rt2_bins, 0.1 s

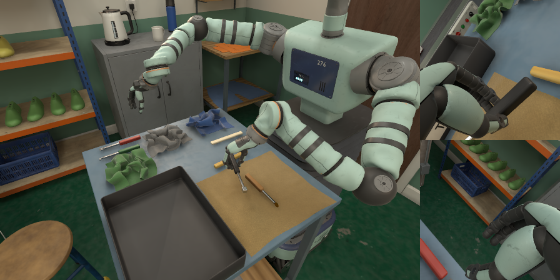R 652 -340 133, 23 6 -97, 26 -97 0, 38, tips 13 14 105, 18 64 105, 3 64 105. L 477 59 67, 1 -1 -100, -94 35 -1, 11, tips 12 -27 104, 17 -50 105, 4 -51 105. Base. Camera 829 481 576, -42 -68 -60, -85 53 -1

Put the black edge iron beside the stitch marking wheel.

0 128 128 128 128 128 128 135 128 128 128 128 128 128 128 128 128 128 136 128 129 128 141 255 128 128 128 128 128 128 128 128 128 128 128 128
